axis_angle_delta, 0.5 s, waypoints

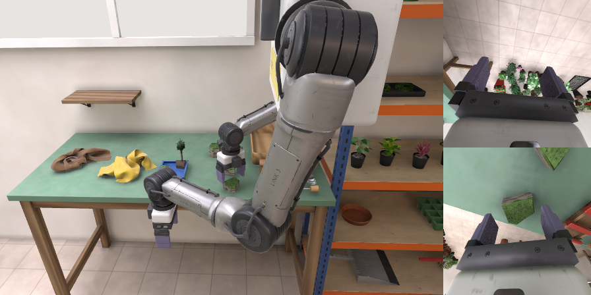R 200 -330 59, 0 0 -100, -80 -60 0, 81. L 378 -16 54, 0 0 -100, 0 100 0, 94. Base. Camera 157 697 710, 7 -89 -46, -100 -6 -2

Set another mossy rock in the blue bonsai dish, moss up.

right position: -0.6 0.2 -0.7; rotation: 0.07 0.07 1.00 0.9
left position: 0.1 0.0 0.0; rotation: 0.04 -1.00 -0.01 0.1
